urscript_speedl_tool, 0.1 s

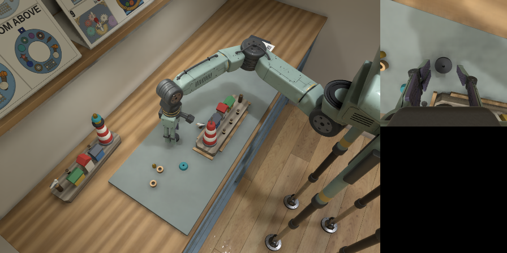R -72 925 614, 0 100 0, 31 0 95, 60. Base. Camera 977, 0 82 57, 100 1 0

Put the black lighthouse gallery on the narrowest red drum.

speedl(in_tool([0.000, 0.000, 0.056, 0.00, 0.00, 0.00]), a=5)
rq_move(128)
set_base([0.000, 0.000, 0.00])
